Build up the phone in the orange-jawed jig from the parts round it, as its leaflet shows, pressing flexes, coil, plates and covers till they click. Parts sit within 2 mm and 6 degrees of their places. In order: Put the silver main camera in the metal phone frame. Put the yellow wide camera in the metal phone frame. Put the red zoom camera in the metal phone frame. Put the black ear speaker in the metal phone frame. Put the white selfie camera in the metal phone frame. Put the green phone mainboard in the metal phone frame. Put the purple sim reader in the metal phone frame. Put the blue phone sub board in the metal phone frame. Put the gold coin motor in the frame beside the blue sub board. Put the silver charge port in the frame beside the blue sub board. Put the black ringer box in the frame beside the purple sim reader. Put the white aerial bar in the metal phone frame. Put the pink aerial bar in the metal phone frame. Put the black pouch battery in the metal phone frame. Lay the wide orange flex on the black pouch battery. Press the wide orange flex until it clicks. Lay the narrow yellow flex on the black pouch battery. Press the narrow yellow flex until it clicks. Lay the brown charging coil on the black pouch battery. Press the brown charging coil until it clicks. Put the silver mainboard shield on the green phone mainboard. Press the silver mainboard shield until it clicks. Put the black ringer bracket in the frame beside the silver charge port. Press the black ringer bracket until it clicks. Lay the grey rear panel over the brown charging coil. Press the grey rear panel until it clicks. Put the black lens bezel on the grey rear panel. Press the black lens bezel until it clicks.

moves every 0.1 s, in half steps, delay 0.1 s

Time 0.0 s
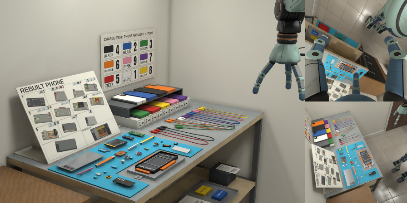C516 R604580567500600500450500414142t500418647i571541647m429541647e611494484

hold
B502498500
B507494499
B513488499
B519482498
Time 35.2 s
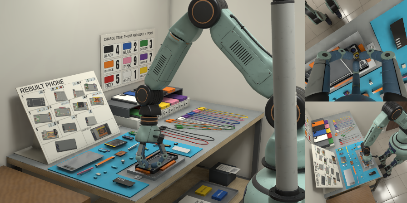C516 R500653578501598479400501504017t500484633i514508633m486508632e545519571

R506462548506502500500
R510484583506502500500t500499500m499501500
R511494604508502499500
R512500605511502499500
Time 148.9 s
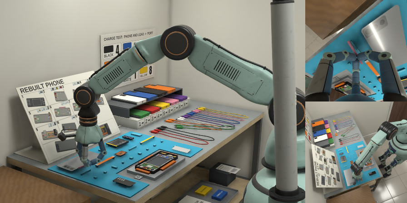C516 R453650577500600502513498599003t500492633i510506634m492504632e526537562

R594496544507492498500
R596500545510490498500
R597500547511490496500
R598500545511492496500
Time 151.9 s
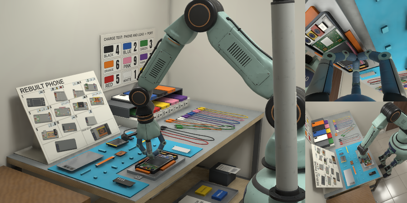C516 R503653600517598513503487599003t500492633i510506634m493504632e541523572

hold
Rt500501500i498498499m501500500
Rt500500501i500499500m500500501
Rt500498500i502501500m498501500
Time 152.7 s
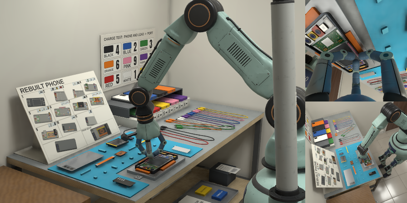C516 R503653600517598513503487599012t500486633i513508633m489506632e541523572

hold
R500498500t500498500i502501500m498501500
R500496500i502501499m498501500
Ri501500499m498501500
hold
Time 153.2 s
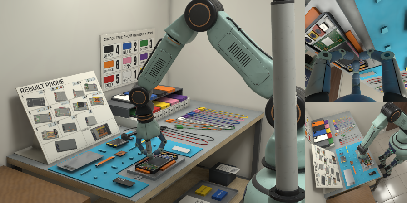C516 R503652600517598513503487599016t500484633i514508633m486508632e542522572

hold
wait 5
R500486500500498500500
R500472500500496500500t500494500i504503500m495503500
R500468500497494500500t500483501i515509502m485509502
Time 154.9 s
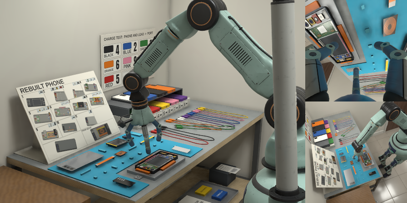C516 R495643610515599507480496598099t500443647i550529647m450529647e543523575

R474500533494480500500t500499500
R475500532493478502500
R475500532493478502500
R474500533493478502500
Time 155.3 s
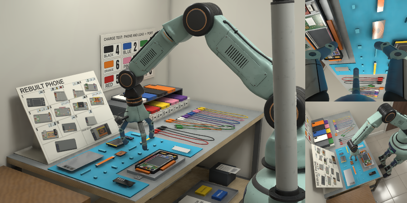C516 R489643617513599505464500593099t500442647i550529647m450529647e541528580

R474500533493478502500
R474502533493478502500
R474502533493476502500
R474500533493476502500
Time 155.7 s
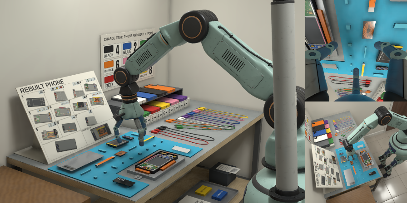C516 R483643624512599501448505586099t500442647i550529647m450529647e538534584

R475500532493478502500
R475500532495480503500
R474500533495480503500
R475500532495482503500
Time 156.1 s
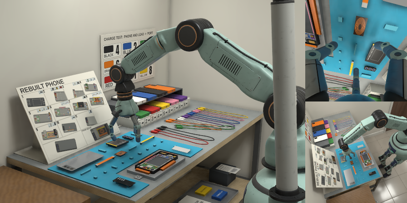C516 R478643631510599498435508576099t500442647i550529647m450529647e536541589

R478502529495482503500
R479502527496484502500
R482504524496484502500
R487510515496486502500
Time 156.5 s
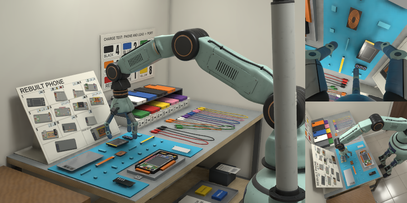C516 R473644637509599495426510566100t500442647i550529647m450529647e533550593

R491514511497488503500
R495514506497490503500
R500512503499492502500
hold
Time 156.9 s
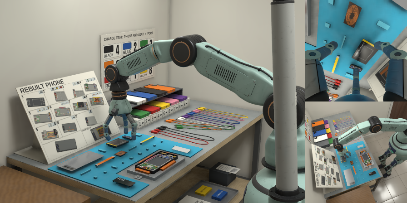C516 R472647638508599494421510560100t500442647i550529647m450529647e533553594

R500502500
hold
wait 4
R498512499
R497522497
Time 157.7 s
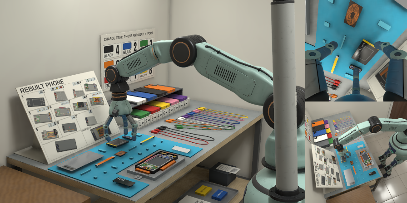C516 R472647638508599494420510560100t500442647i550529647m450529647e532554594

R497524497500498500500
R497518497
R498514499
R500510500
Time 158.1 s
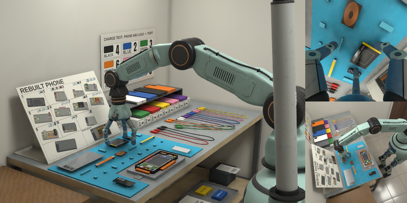C516 R471652638508599494420510559100t500442647i550529647m450529647e531556594

R500506500
hold
Rt500506500i496497500m505497500
Rt500511500m509495500
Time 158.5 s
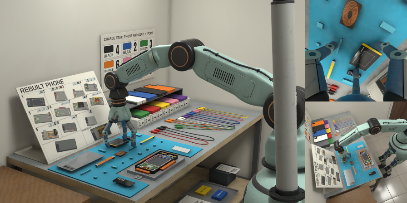C516 R471653638508599494420510559099t500442647i550529647m450529647e531557595

Rt500504500i496497500m504498500
Rt500501500i495498500m504498500
Rt500503500i495498500m503498500
Rt500503500i497499500
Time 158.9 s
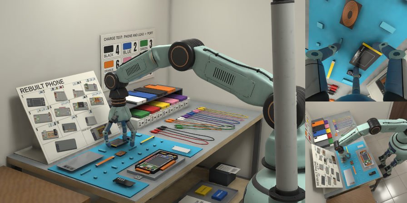C516 R471653638508599494420510559087t500449647i545526647m456526647e531557595

Rt500504500i495497500m506497500
Rm506497499
hold
hold
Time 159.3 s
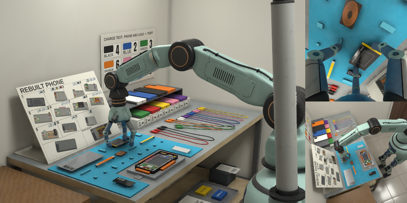C516 R471653638508599494420510559082t500453647i545524647m457523647e531557595

Rt500499500i496500500m502501500
Ri495500500
Ri494500500m503501500
Ri493499500m504501500
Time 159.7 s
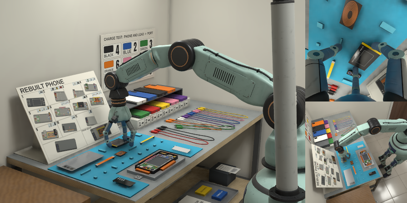C516 R471653637508599494420510559083t500453647i545524647m456524647e531557595

Rm505501500
Ri493499500
Rm506500500
Ri492499499m507499499
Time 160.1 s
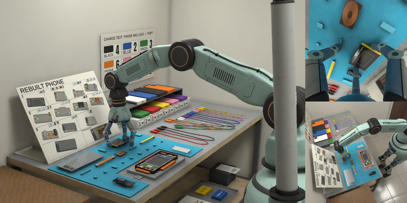C516 R471653638508599494420510559083t500452647i543524647m456525647e531557595

hold
Ri491499499m508499499
Rm509498499
R500496500i491499499
R501480498i490499499m510498499
R507466492
R527468468502498504500m511498500
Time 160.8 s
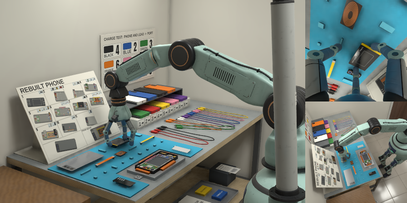C516 R472649637508599494420510559082t500452647i543524647m456525646e532553594

R552478442502498507500i489499499m512498499
R568488424503498508500m512497499
R572496420505496507500m513497499
R575498416505496507500i488498499
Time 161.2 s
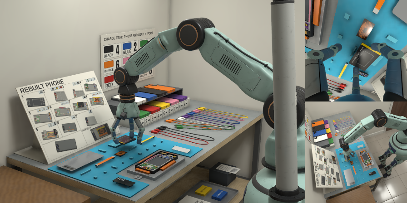C516 R483646624503600497418504558082t500452647i543524647m456525647e541531585

R576498418503498508500m514497499
R575500419503498508500i487498499
R576500418503496508500m514497499
R571500421503496508500m515497498
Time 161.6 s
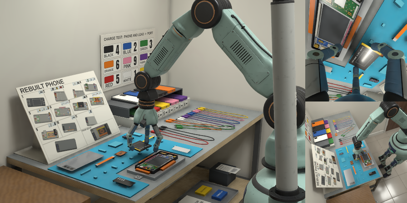C516 R499646607495600501417496556082t500452647i543524647m457524647e551516575

R567500426505498507500i486498498
R551506444503498505500m515497498
R534510463i485498498m515497498
R516508482500500500500m516497498
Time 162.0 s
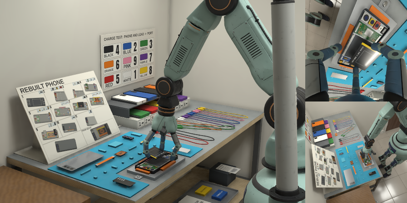C516 R512647593490599504416489554082t500452647i543524647m457524647e557509569

Ri484498498
R500500500m517497498
Ri483497498
hold
Rm518497498
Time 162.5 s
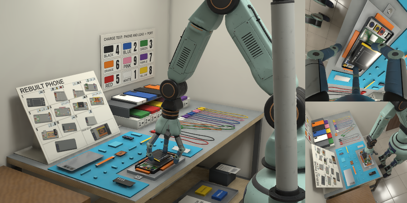C516 R514648591490599504417489554082t500452647i543524647m457524647e557509568

Ri482497498
Ri482497497
Rm518497497
Ri481497497m519497497
hold
Ri494499500m505499500
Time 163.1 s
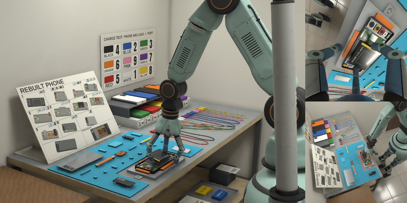C516 R514648591490599504416489554066t500452647i531523645m470522645e557509568

Ri510501502m489502502
Ri513502502m486502502
Rt500496500i514503501m487504501
R499500502497500495500t500492500i513505500m488505500
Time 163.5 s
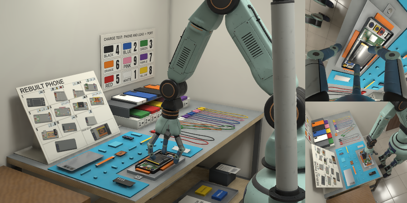C516 R514648591490599504417489554075t500452647i537523646m462523647e557509568

R499500504492502491500
R499500504492504488500i505503500
R499500504492504488500
R499500504494504489500
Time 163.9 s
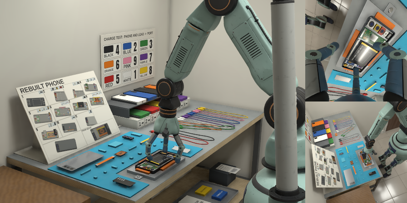C516 R514647592497600500417498556094t500445647i548528646m453527646e555511570

R499498504494504489500
R499500504492504488500
R499500504492504488500
hold
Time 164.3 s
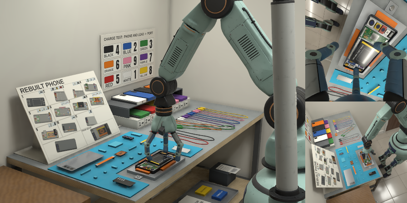C516 R514647593506600494419508558095t500444647i548528647m452528646e553514572

R500500500500500497500
hold
hold
hold
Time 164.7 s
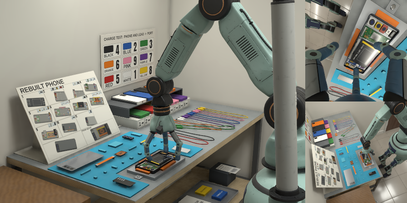C516 R514647593508599493419511558095t500444647i548528647m452528646e552514572

R501508498503500503500
R501516496505500504500
R501514496504500501500
R501510498
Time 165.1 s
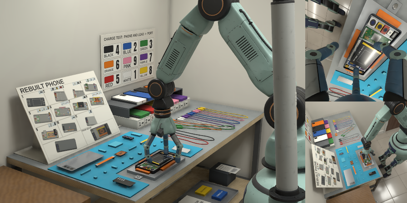C516 R514650592507600496419508559095t500444647i548528647m452528646e552514572

hold
R500502500
Rm499500500
Rt500506500i496497500m505497500
Rt500505500
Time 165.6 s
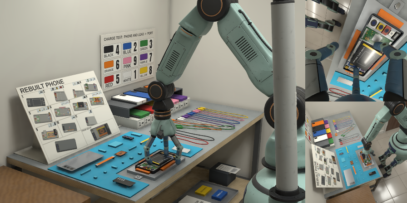C516 R514650592507600496419508559093t500446647i548528646m453527646e551515572

Rt500504500i496497500
Rt500504500i495498500m504498500
Rt500503500i495498500m505497500
Rt500503500i494497500m506497500
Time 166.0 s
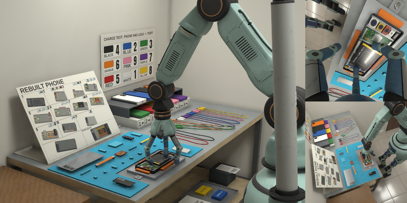C516 R514650592507600496419508559084t500452647i544525647m456525646e551515572

Rt500504500i493496500m508496500
hold
Rt500499500i498500500m502500500
R499500502i498502500m502501500
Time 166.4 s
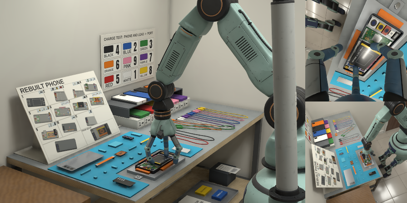C516 R514650592507600496419508559078t500455647i542522647m458523646e551515572

hold
R499502502i498502500
R497502500
R496500502i497502500m503501500
hold
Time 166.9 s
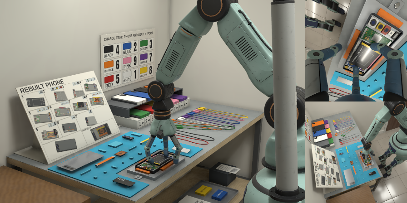C516 R514650592507600496419508559080t500453647i542524647m457524646e551515572

R499498502
R500498500i497501500
R500496500
hold
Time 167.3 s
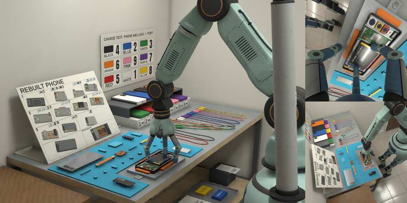C516 R513650593507600496419508559079t500453647i541525647m459525646e551514572

Ri499499500m501499500
Ri501499500m499499500
hold
Ri501499500
